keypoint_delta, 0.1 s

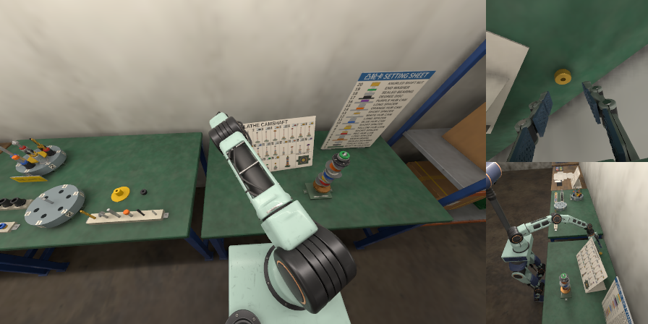R -23 725 792, 33 82 47, -82 0 57, 54. Base. Camera 805, 0 78 63, 100 0 0

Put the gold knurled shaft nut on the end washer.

R503508503 B500500500
